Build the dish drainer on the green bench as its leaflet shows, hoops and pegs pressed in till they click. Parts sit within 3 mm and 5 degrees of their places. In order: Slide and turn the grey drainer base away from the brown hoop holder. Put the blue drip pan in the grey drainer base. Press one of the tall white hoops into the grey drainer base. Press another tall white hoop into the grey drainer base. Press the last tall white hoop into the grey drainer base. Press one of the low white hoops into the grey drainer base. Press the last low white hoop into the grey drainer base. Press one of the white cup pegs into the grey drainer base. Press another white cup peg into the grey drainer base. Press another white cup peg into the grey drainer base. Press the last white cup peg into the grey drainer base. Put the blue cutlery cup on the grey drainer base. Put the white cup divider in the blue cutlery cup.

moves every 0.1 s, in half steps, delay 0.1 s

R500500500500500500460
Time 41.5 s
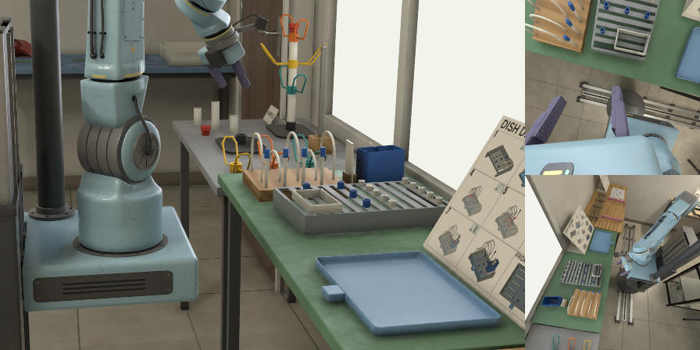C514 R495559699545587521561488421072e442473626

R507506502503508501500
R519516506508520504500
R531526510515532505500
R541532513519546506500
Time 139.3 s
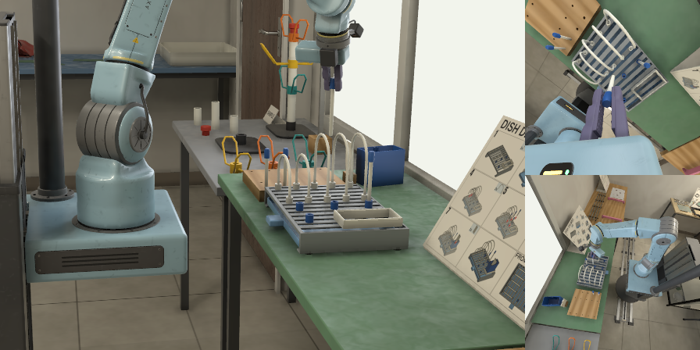C514 R542562700513595529591500460011e461481685

R510584462500508500500
R506590475500508500500
R503586484500508500500
R501570491
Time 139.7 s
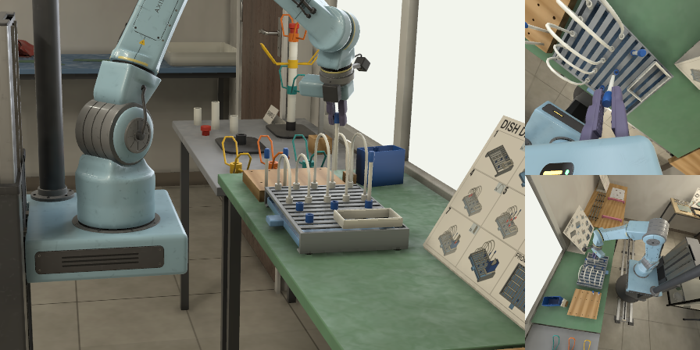C514 R544579692514595528589500454011e469485688

R500548496500504500500
R499524498
hold
hold
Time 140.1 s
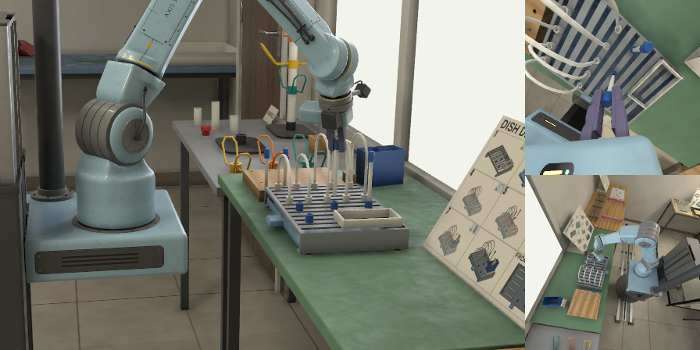C514 R544590690515595527587500451011e476489691

hold
hold
hold
R501508502
R501518502497500499500
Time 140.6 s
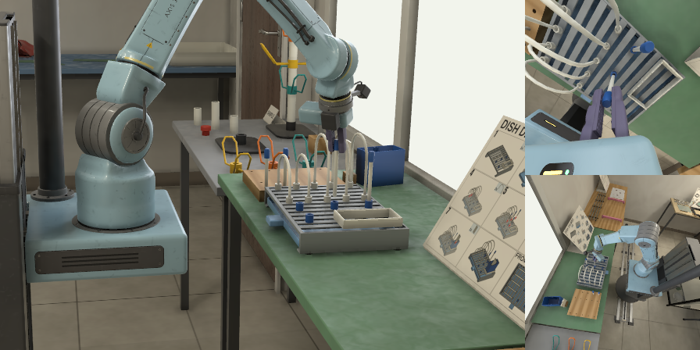C514 R544590690515595527587500451011e476489690

R501524502
R498526501
R500528500
R500526500
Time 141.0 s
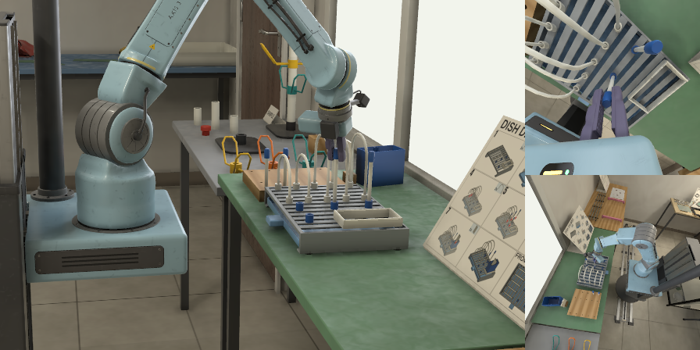C514 R544595691516595526587499451011e478491692

R500516500
hold
hold
R498508501
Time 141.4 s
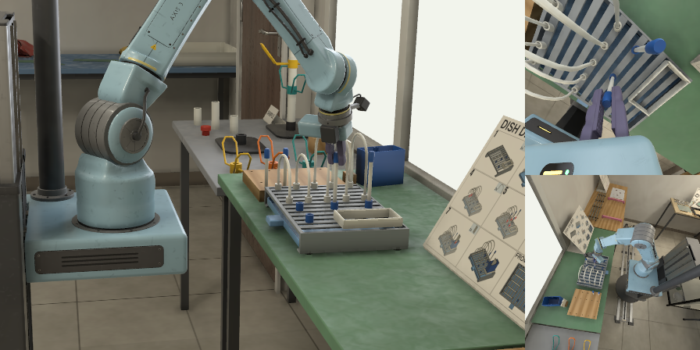C514 R544597691516595527587499451011e480492692

R501504502
R501502502
R501500502
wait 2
R500502500
R500504500500498500518
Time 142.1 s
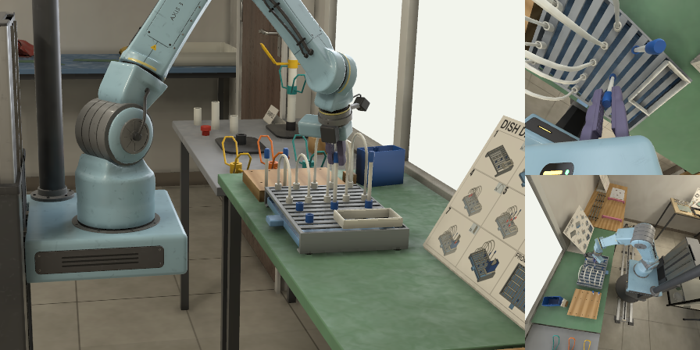C514 R544597691516595527587499451011e479492692

hold
R499504503
hold
hold
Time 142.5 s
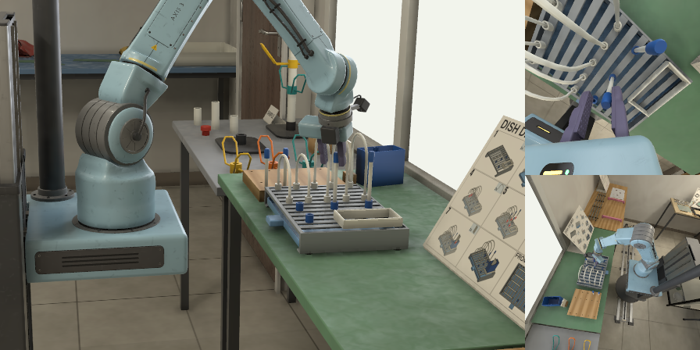C514 R544597691516595527588499452030e480492692

R502498499
R504492499
R504474499
R501456502
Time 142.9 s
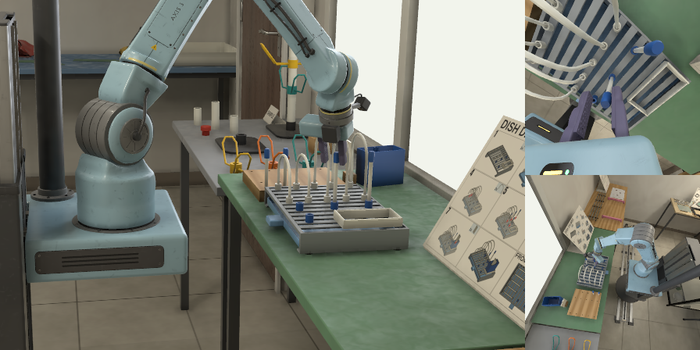C514 R545596690515595527588499452030e480492692

R495448510500498500500
R490448521500496500500
R482458545500492500500
R474472567498488501500
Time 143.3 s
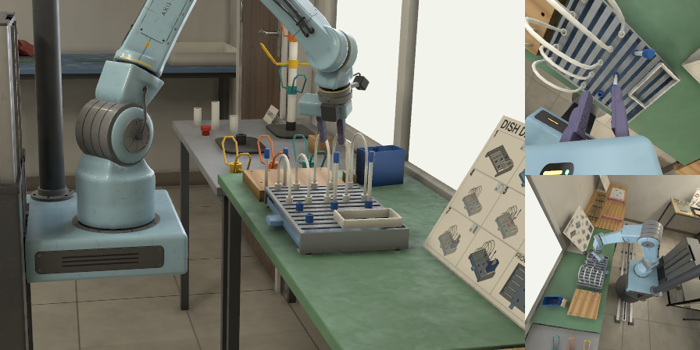C514 R543585694515595527589499454030e473487690

R465486585498484501500e463498526
R462498593500482500500
R459504598500480500500
R459506598500478500500
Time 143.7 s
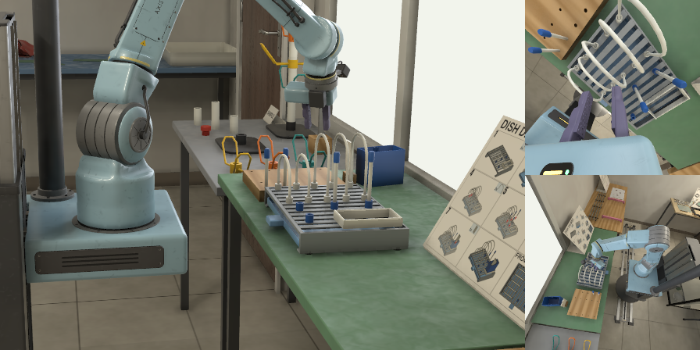C514 R536582713511595528594499465030e465486695

R459508598501478502500
R461512595501480502500
R463520590500482500500
R466530581500484500500
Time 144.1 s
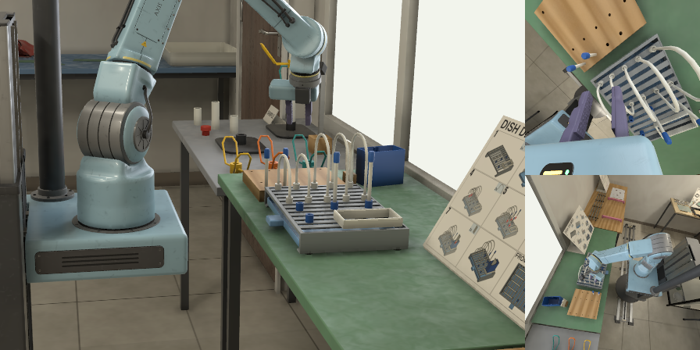C514 R528585734506595529598500480030e460488702

R473546565500484500500
R479556548500486500500
R488552530500492500500
R494542513500494500500
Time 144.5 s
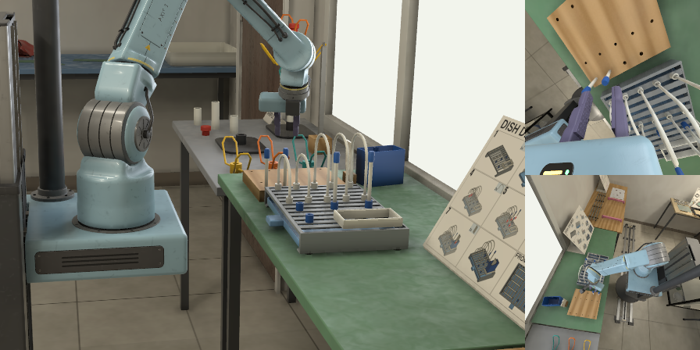C514 R523595747503596529600500491030e461494710

R497524503
hold
R500500500
hold
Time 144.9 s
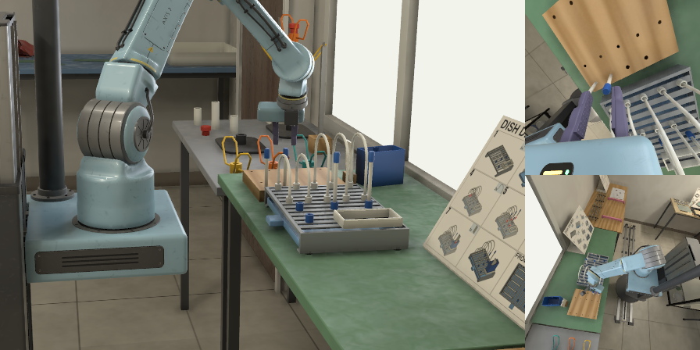C514 R522599748502596529600500493030e463497713

R500502500
R498518501
R496534500
R494540500
R492534501
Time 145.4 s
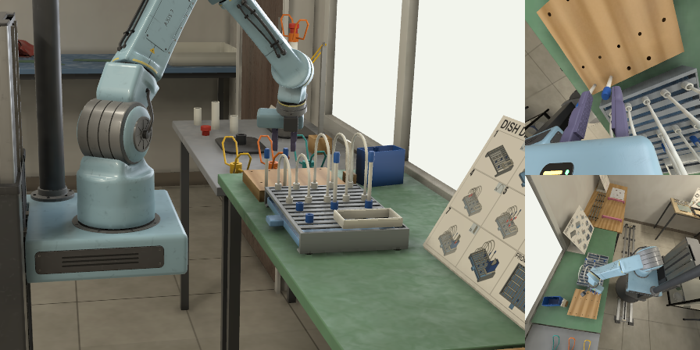C514 R522603748502596529600500493030e464498714

R496520500e504510511
Re500504504
R500500500
R500500500500500500470
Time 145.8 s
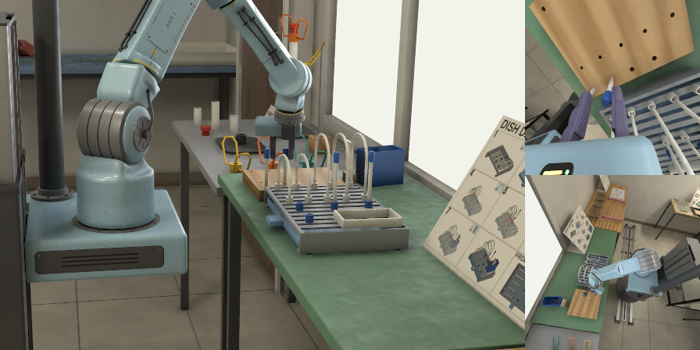C514 R521608748502596529600500493030e466500716

hold
R500500500
hold
hold
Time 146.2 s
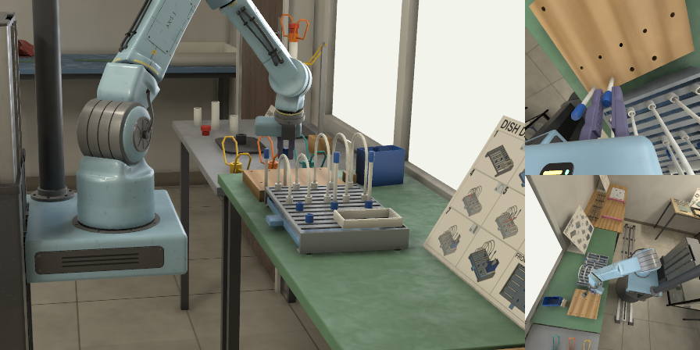C514 R521608748502596529600500493012e466500716

hold
R500498500
R500486500
R500472500
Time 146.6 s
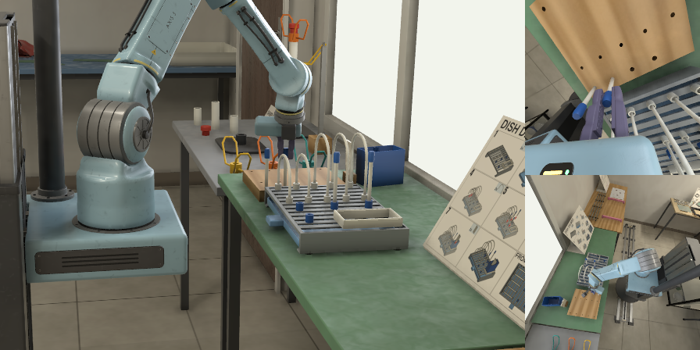C514 R521607748502596529600500493011e465500716

R500460500
R501454502
R500460500
R500470500
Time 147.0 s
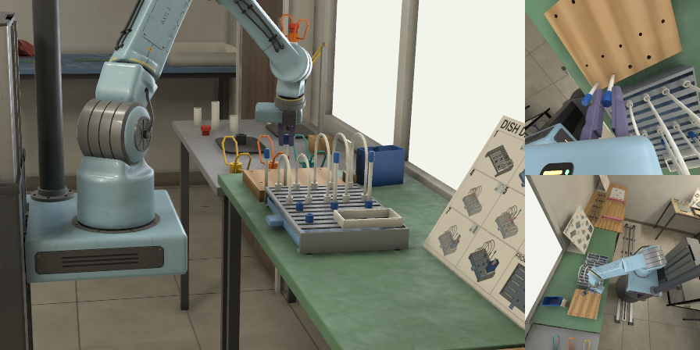C514 R521598748502596529600500493011e462497713

R500486500
hold
hold
R501478497500502500500
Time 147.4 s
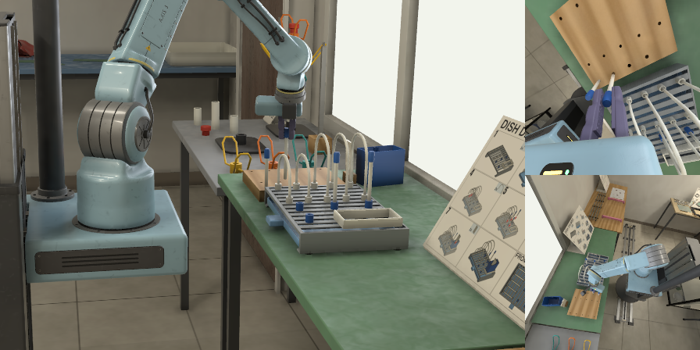C514 R521596748502596529600500493011e461495712

R502454493500506500500
R501438480500508500500
R505434466500510500500
R508434442500514500500
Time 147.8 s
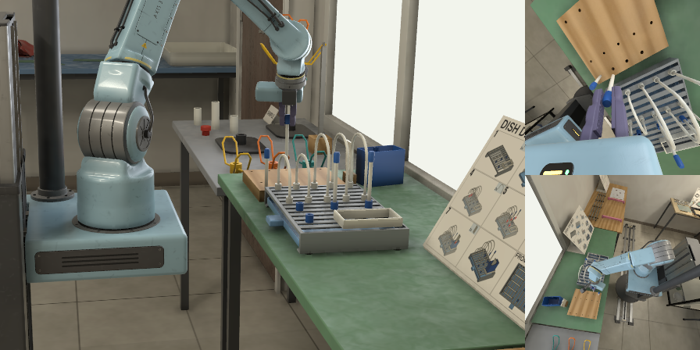C514 R521586745504596529599500488011e457491708

R509444426500516500500
R512456410500518500500
R514468403500518500500
R513480397500520500500
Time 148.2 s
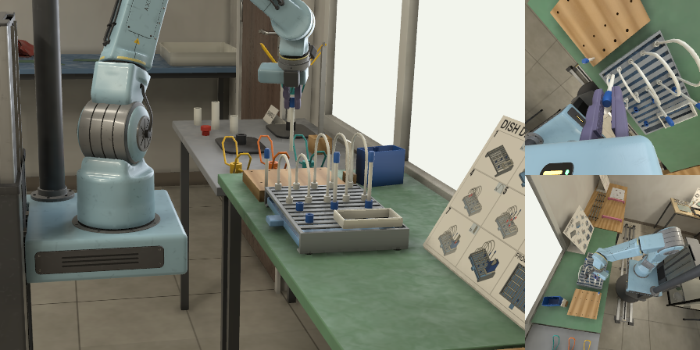C514 R523574728508595529597500476011e453483695

R513488397498520501500
R513490395498520501500e494484455
R515492395499520498500
R513494395499520498500
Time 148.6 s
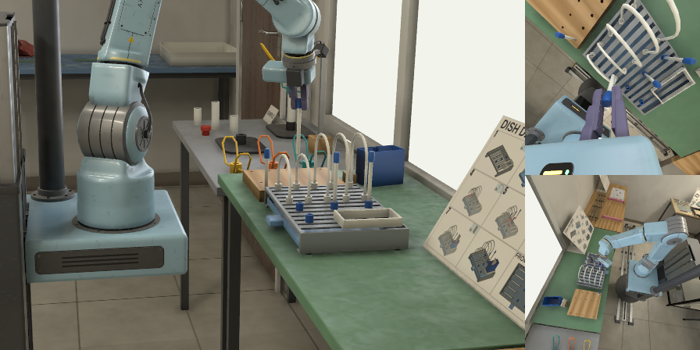C514 R525571705512595528592500462011e452479683

R515496395500522500500
R514502399500520500500
R513512402498518501500
R511526415498516501500
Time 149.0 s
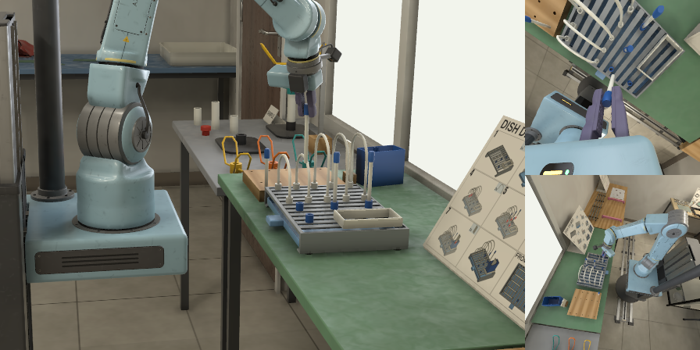C514 R528571685516595526586499450011e452476674

R509542431500514500500
R507560449500512500500
R505570462500510500500
R503564480500508500500
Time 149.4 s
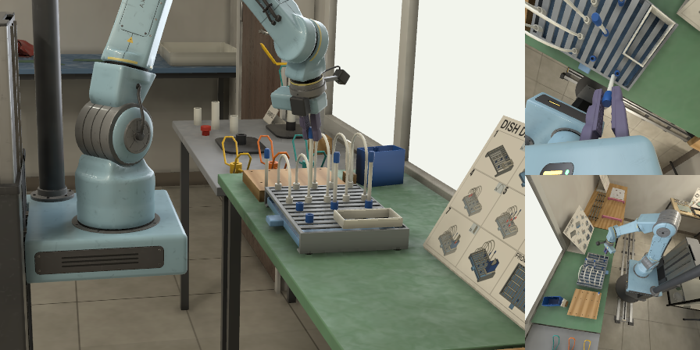C514 R529582668518595524580500440011e460478675

R500546489500506500500
R499524496
hold
hold
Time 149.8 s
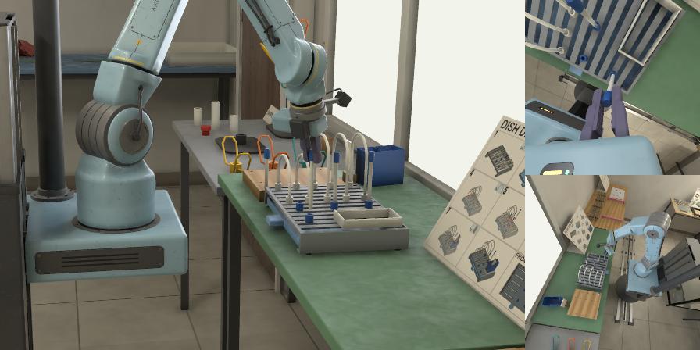C514 R530590666519595523578500437011e469482678

R500500500
R500502500
R498510501
R498518501
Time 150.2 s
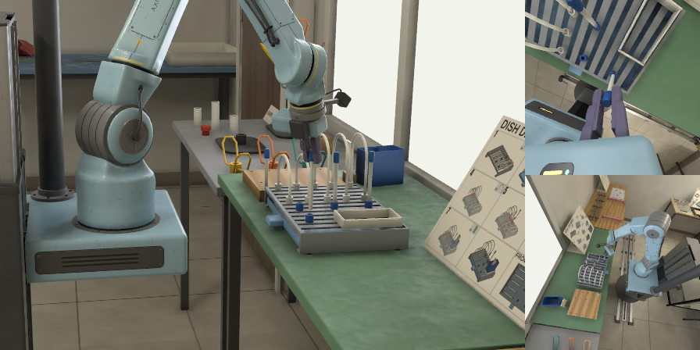C514 R529591666519595523578500437011e469482678

R501522502
R500524500
R500528500
R500526500
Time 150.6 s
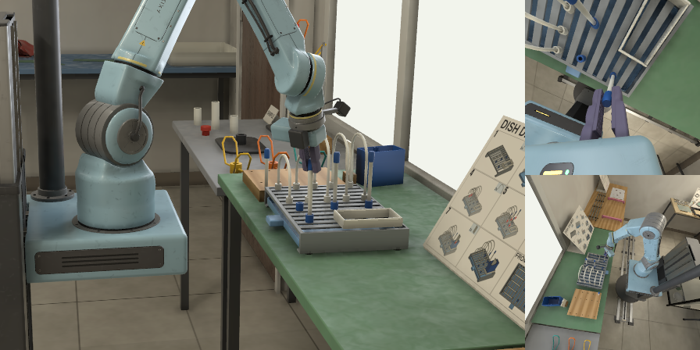C514 R529596667519595523578500437011e473484679

R499516498
hold
hold
R498508501
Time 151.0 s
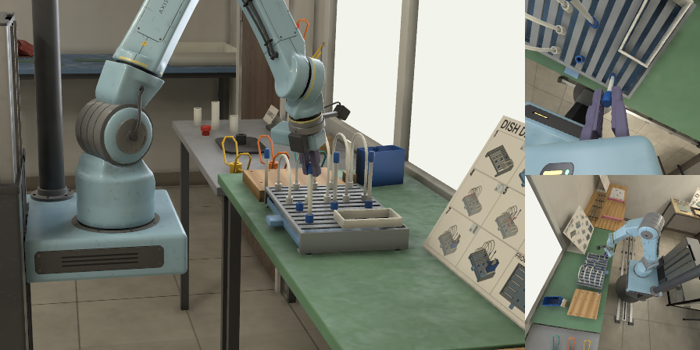C514 R529597666520595524578500437011e475485679

R500504500
R500502500
R500500500
hold
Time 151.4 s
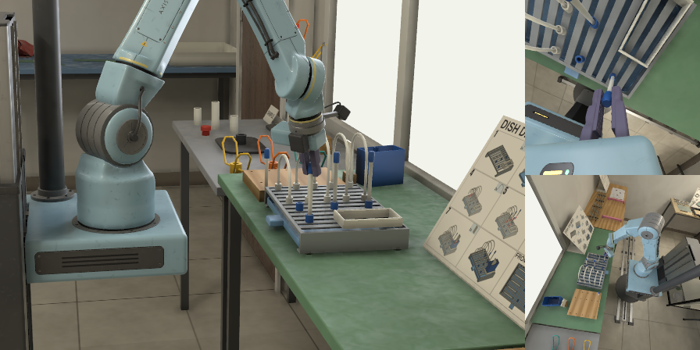C514 R529597667519595523578500437011e475485679

hold
R500502500
R500504500498500501518
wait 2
R498502501
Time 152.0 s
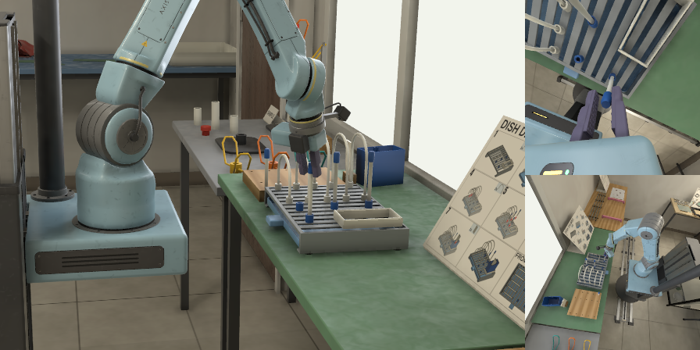C514 R530597666519595523578499437020e475485680

hold
R502498499
R504492499
R503472497
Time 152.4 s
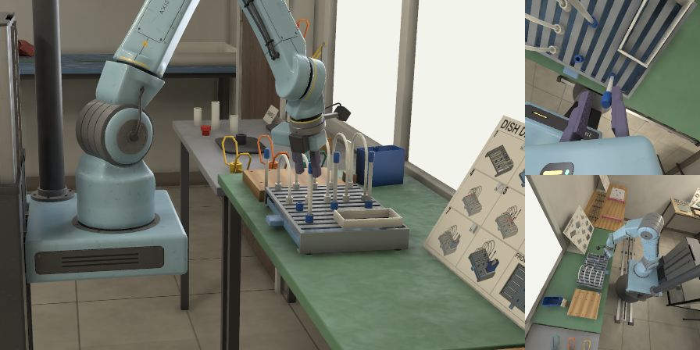C514 R530597666519596523578499437030e475485680

R500454500
R498446511500498500500e452480492
R495450527500494500500e452482496
R487462552500488500500
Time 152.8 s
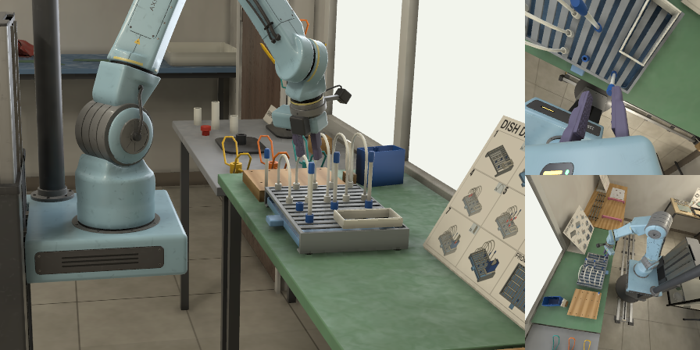C514 R530589667519595523578500438030e468482678

R479478576500484500500
R475496594500480500500
R474506603500478500500
R473510606500474500500
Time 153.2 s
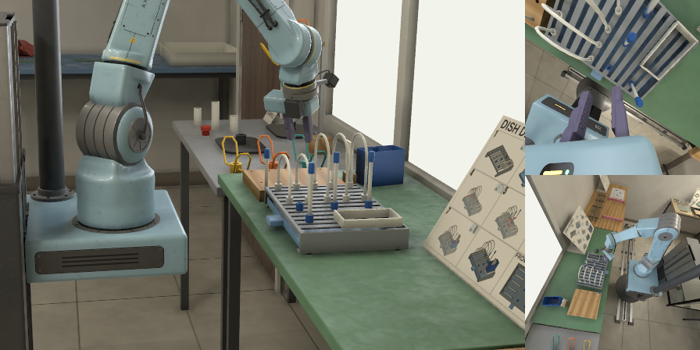C514 R525584685516595525586500449030e459479679

R474512608500472500500
R473514606500474500500
R473512606500474500500
R471512607501472502500
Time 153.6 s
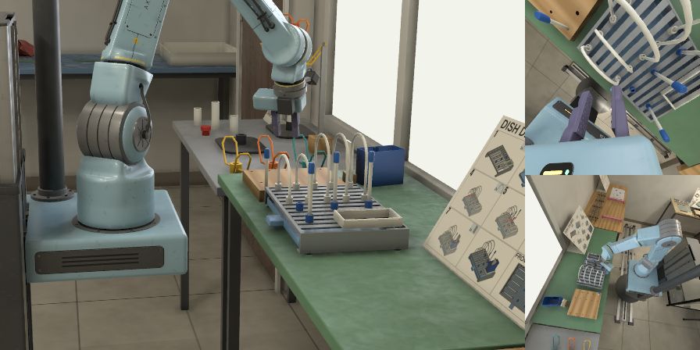C514 R520586709510596527594499467030e456481687

R473512606501472502500
R473514606500474500500e491524557
R474516603500476500500
R476528590500480500500
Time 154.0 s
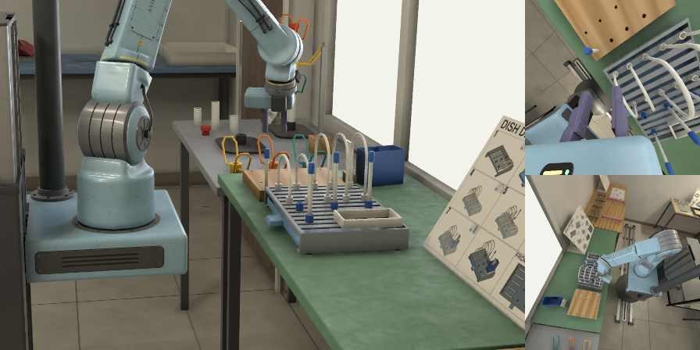C514 R514589732504596528599500487030e455485698

R481538571500484500500
R489542545500490500500
R495540521501494502500
R500524506502496499500
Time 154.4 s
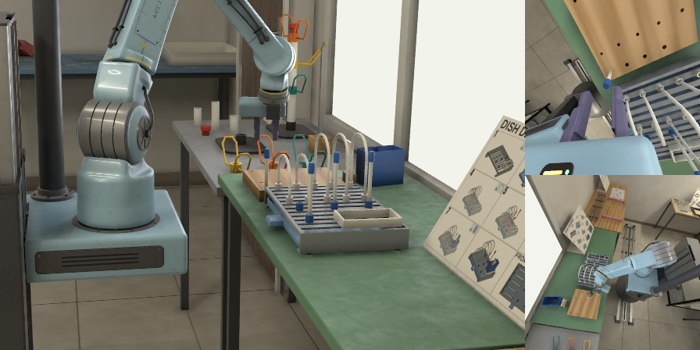C514 R511597745501596528600500497030e455491709

hold
hold
hold
R497518499
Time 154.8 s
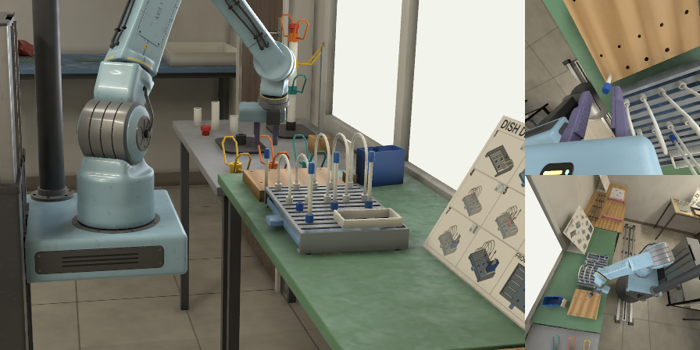C514 R511599746501596529600499498030e457493710

R494536500
R494542500
R494534500
R496520500
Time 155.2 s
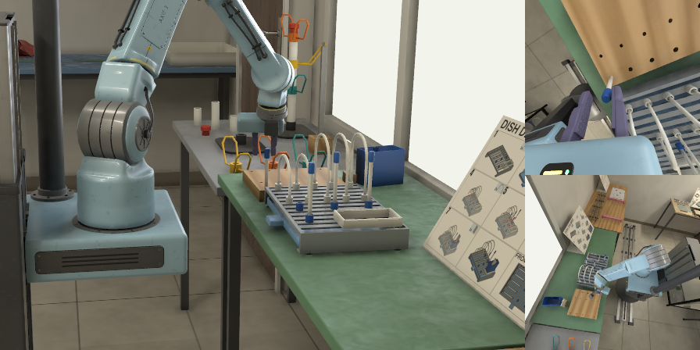C514 R510606746501596529600500498030e459495712

hold
hold
R500498500501500502470
hold
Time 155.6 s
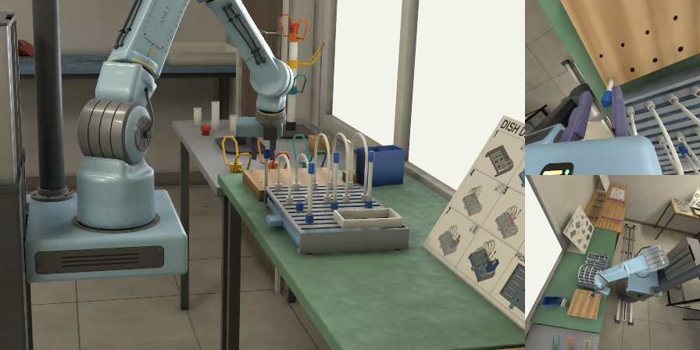C514 R510608746501596529600500498029e460496713

hold
hold
hold
hold
